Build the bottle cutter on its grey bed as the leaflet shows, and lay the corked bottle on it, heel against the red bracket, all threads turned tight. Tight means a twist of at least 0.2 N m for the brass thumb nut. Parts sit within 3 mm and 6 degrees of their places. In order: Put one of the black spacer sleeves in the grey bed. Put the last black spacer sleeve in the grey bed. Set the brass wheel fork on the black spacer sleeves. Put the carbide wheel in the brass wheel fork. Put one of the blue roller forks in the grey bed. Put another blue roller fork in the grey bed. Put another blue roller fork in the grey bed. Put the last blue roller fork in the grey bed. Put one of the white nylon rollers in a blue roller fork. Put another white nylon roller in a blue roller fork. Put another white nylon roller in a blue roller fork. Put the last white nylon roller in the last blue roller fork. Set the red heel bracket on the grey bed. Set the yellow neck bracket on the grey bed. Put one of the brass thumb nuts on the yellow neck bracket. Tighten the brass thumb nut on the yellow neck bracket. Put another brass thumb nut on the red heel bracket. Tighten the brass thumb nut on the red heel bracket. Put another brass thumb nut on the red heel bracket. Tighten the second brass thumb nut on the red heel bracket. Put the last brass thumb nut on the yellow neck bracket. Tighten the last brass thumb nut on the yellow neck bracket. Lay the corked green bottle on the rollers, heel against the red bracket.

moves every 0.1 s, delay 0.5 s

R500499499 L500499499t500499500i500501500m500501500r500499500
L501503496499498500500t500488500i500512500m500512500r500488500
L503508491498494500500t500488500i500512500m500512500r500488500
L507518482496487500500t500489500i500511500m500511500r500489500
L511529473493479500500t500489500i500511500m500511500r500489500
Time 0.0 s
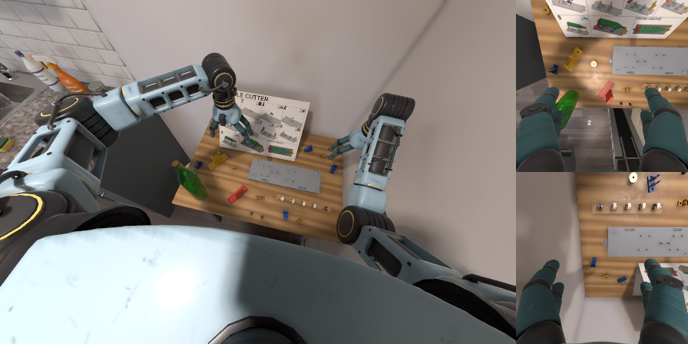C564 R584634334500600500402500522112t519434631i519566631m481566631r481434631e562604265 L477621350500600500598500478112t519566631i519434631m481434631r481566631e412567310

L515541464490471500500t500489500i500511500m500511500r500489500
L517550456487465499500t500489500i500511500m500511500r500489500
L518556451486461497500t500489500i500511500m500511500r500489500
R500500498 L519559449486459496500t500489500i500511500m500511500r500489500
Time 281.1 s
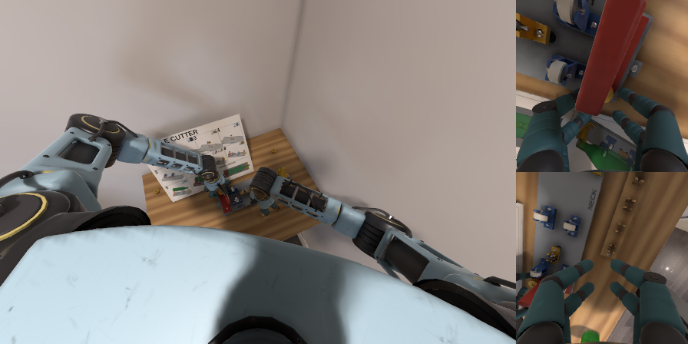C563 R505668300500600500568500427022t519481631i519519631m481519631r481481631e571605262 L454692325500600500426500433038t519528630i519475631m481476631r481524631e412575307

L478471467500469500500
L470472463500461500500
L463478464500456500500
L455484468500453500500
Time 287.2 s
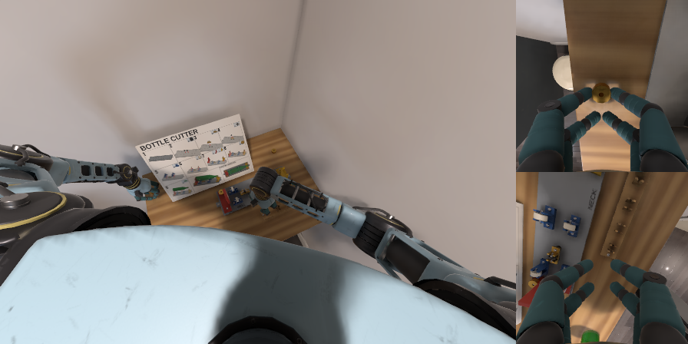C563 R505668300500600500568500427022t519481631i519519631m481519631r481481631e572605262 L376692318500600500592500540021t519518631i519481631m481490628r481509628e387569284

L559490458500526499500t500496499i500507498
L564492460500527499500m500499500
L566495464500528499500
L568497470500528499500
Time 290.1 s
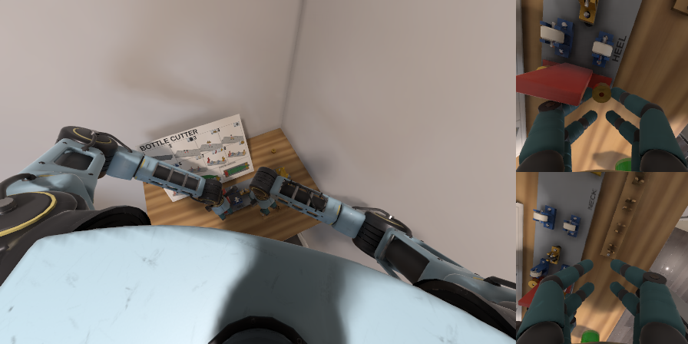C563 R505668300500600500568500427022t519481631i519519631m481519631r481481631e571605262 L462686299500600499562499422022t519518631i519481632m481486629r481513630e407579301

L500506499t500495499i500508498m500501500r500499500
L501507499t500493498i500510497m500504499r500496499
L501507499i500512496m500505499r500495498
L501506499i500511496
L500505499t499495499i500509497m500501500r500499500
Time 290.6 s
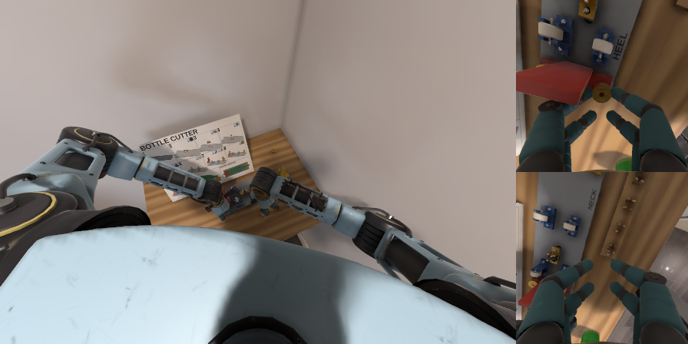C563 R505668300500600500568500427022t519481631i519519631m481519631r481481631e571605262 L462687298499600499562500422022t519519631i519481631m481485630r481514630e407579301

Lt499496499i500507498m500497501r500503501
Lt500497499i500506498m500496501
Li500505498m500495501r500504501
Lt500497499i500504499r500504501
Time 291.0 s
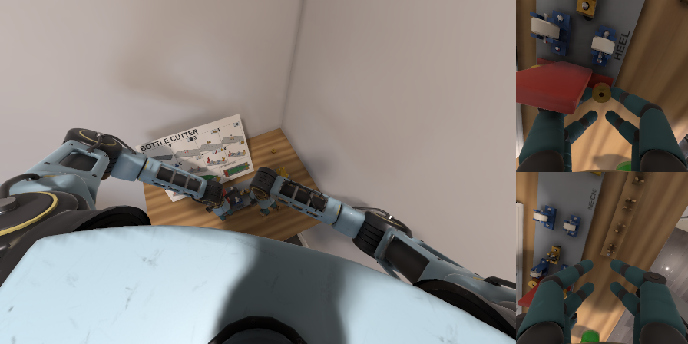C563 R505668300500600500568500426022t519481631i519519631m481519631r481481631e571605262 L462690298499600499562500422021t519518631i519481631m481487629r481512629e409580301

Lt500496499i500506498m500499500r500501500
Lt500494498i500509497m500504499r500497499
Lt500493498i500511497m500506499r500494499
Li500512497r500495499
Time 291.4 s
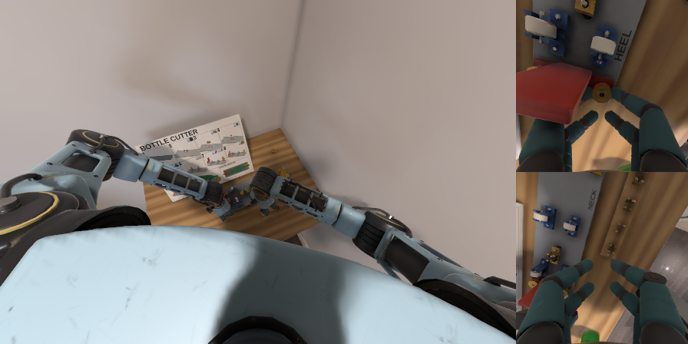C563 R505668300500600500568500427022t519481631i519519631m481519631r481481631e571605262 L462691299499600499562500422022t518518631i519481631m481486629r481512629e409581301

Li500511497m500503499
Lt500494498i500509497m500499500r500501500
Lt500497499i500505498m500499500r500501500
Lt500499500i500500499
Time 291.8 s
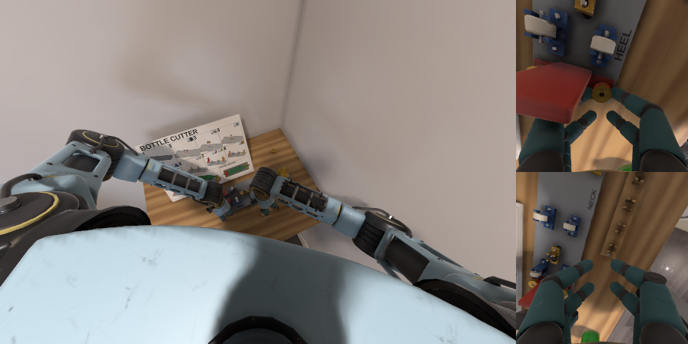C563 R505668300500600500568500426022t519481631i519519631m481519631r481481631e571605262 L462691299499600499562500422021t519518631i519481631m481486629r481513629e409581301

Lt500502500i500498500m500498500r500502500
Lt500504500i500496500m500496500r500504500
Lt500504500i500496500m500495500r500505500
Li500497500m500495501r500505501
Li500499500m500494501r500506501
Li500501500m500494502r500506502
Lr500505502
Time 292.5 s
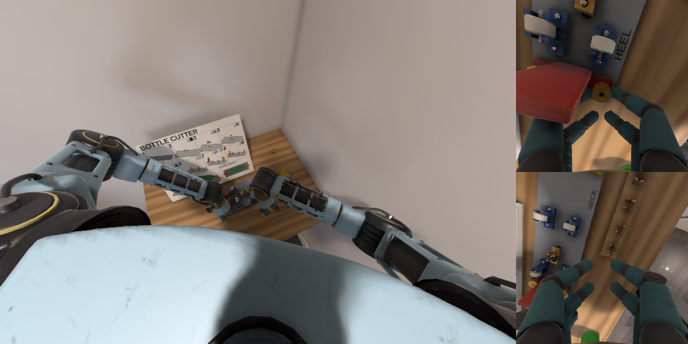C563 R505668300500600500568500427022t519481631i519519631m481519631r481481631e571605262 L462691298499600499562500422025t519520631i519479631m481487629r481512629e409581301

Lm500497501r500504501
hold
hold
L503500498501483499500
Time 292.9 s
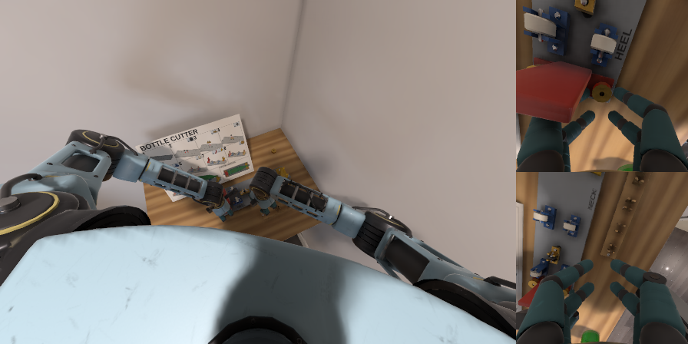C563 R505668300500600500568500426022t519481631i519519631m481519631r481481631e571605262 L462691298499600499562500422031t519523631i519476631m481481630r481518629e409581301

L506501496501465499500m500499500
L507501495501452499500
L507500497501449500500
L503499505501459500500
L498499511501472500500
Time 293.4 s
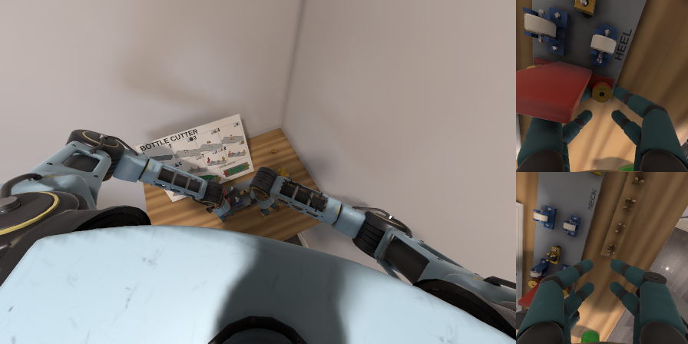C563 R505668300500600500568500427022t519481631i519519631m481519631r481481631e571605262 L462691299499600499562500422030t519523631i519477631m481478631r481522631e409581301

L492499506501485500500e495496498
L489500494
L491500482
L496500474t499496499
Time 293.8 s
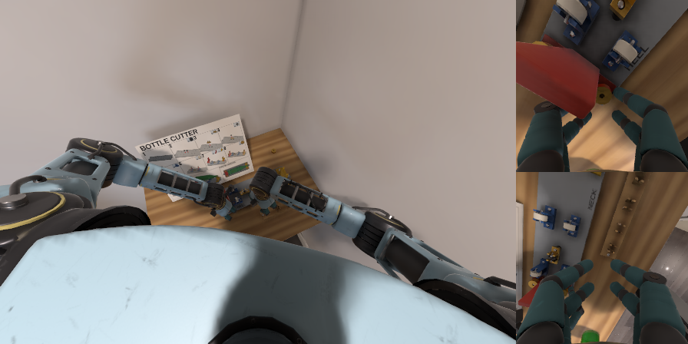C563 R505668300500600500568500427022t519481631i519519631m481519631r481481631e571605262 L463691298500600500590500455030t519523631i519477631m481477631r481523631e408584298

L507500475t499493498
L518500483t499492498
L524500498
L522500512t500500501
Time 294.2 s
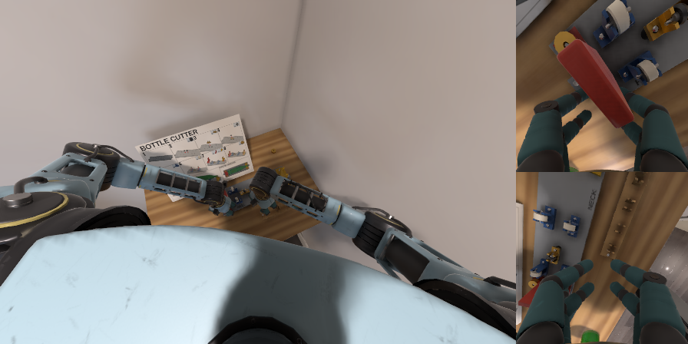C563 R505668300500600500568500426022t519481631i519519631m481519631r481481631e571605262 L462691300500600501598500479033t519526632i519477631m481477631r481523631e406585296

L513499521
L504499525
L493499521t500501500i500508499
L483499512i500510498
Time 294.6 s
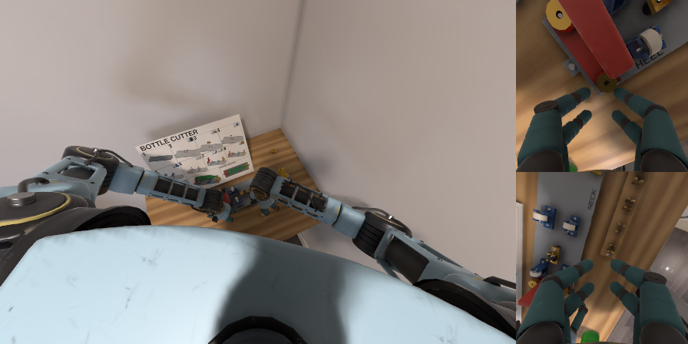C563 R505668300500600500568500427022t519481631i519519631m481519631r481481631e571605262 L463692293500600501598500480029t519522630i519477631m481477631r481523631e406586295

L478499499i500505499
L481499487i500501500
L488500478
L495500474i500499500
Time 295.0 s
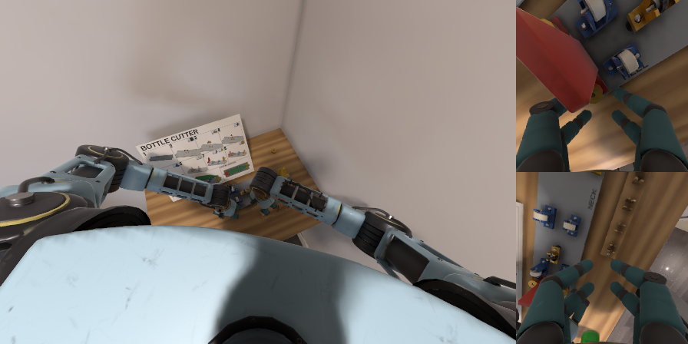C563 R505668300500600500568500426022t519481631i519519631m481519631r481481631e571605262 L468692298499600501598501480037t518522631i519470632m481477631r481523631e410587297

L507500476t499493499i500499500
L519500484
L524500498t500497499e517508509
L521500511t501500500
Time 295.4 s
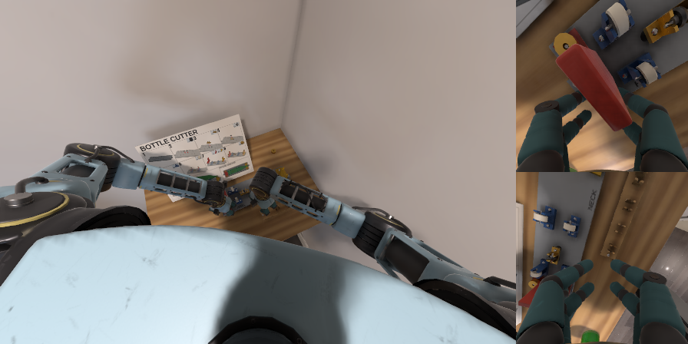C563 R505668300500600500568500427022t519481631i519519631m481519631r481481631e571605261 L462691300500600501598500479031t519525632i519478631m481477631r481523631e406585296

L512499521t500501500
L504499525
L493499521i500508499
L483499513i500510499
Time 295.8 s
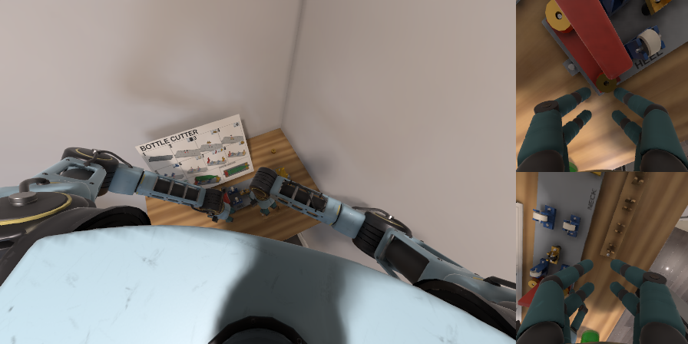C563 R505668300500600500568500427022t519481631i519519631m481519631r481481631e571605262 L463692293500600501598500479029t518523631i519477631m481477631r481523631e406587294

L478499499i500505499
L481499487i500501500
L488500478i500499500
L495500473
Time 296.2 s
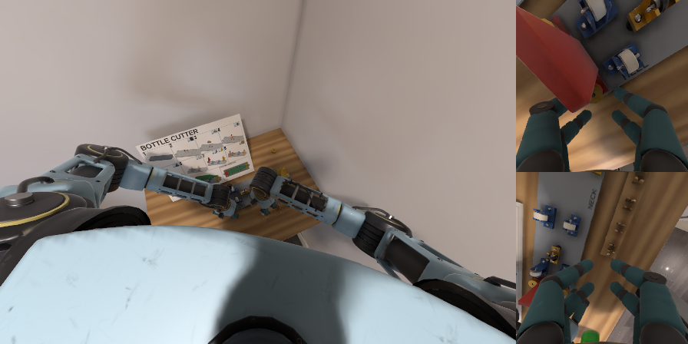C563 R505668300500600500568500427022t519481631i519519631m481519631r481481631e571605262 L468691298499600501598501480037t518523631i519470632m481477631r481523631e410587297

L507500476t500493499
L519500484t500492499
L524500499t500497499
L521500512t500501500
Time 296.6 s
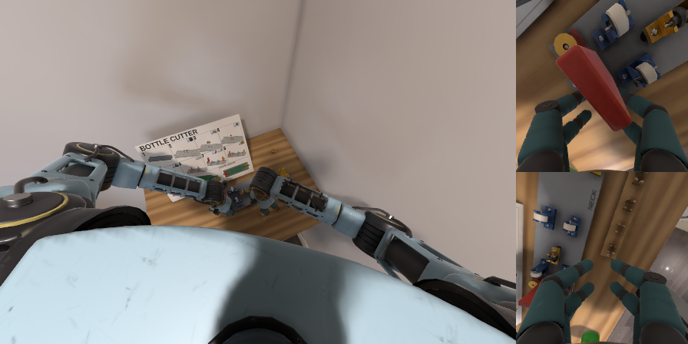C563 R505668300500600500568500427022t519481631i519519631m481519631r481481631e571605262 L462691300500600501598500479031t518525631i519478631m481477631r481523631e406585296

L512499521
L504499525
L493499521i500508499
L483499512i500509498
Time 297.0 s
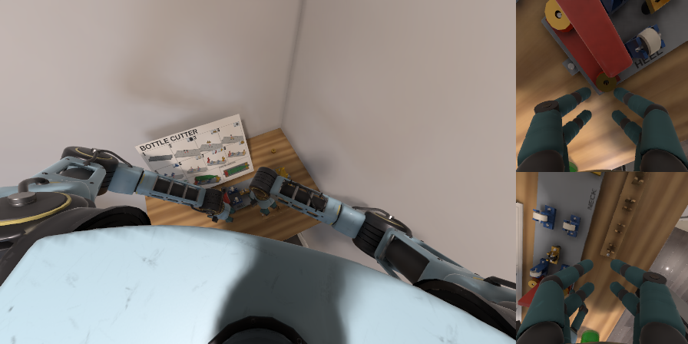C563 R505668300500600500568500427022t519481631i519519631m481519631r481481631e571605262 L463691293500600501598500479029t519522631i519477631m481477631r481523631e406586295

L479499499i500505499
L480499488i500501500
L488500479e491496495
L495500474i500499500
